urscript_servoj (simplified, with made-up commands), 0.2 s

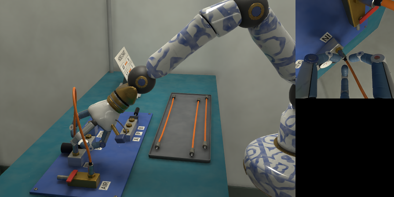R joints -24 36 -7 94 13 4 -17, 708 211 74, 70 20 -69, 61 33 72, 24, tips 0 -20 133, 17 10 133, -18 10 133. Torso joints 434. Base. Camera 385 995 497, 15 -93 -34, -99 -15 0
servoj([-0.4188, 0.6287, -0.1232, 1.6384, 0.2331, 0.0657, -0.3048])
rq_move(211)
set_thumb([0.000, -0.020, 0.133])
set_index([0.017, 0.010, 0.133])
set_middle([-0.018, 0.010, 0.133])
set_torso([0.434])
set_base([0.000, 0.000, 0.0000])

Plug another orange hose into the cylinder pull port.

servoj([-0.4243, 0.6064, -0.1278, 1.6597, 0.2322, 0.0668, -0.3036])
set_thumb([0.000, -0.021, 0.133])
set_middle([-0.018, 0.011, 0.132])
set_base([0.000, 0.000, 0.0004])
